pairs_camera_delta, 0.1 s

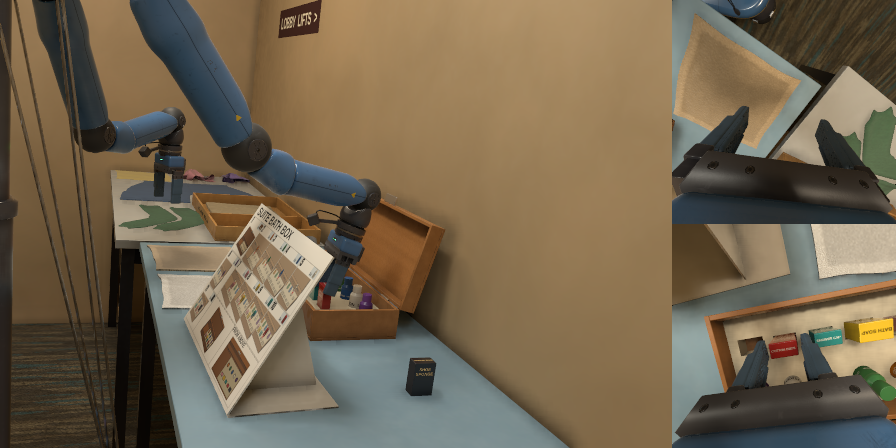R -21 141 1471, -38 92 9, -33 -23 92, 46. L -498 -83 1910, -11 97 20, -66 -23 72, 94. Base. Camera 1344, 11 -97 -20

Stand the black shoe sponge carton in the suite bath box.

R: position x=+1 y=-4 z=-1 | L: position x=+0 y=+0 z=+0 | base forward=+0 left=+0 turn_left=+0.0
